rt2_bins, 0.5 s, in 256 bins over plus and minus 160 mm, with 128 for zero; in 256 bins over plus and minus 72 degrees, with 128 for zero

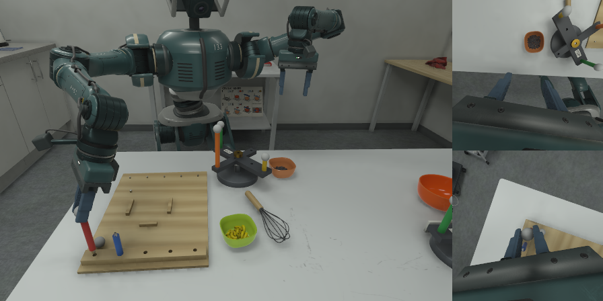R 618 -389 897, 11 -39 -91, -96 -27 0, 23. L 379 228 1021, 0 0 -100, -46 -89 0, 64. Base. Camera 1106 -262 1265, -83 30 -48, 34 94 1

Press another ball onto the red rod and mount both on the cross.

0 127 131 135 128 128 128 230 128 128 128 128 128 128 108 128 128 128
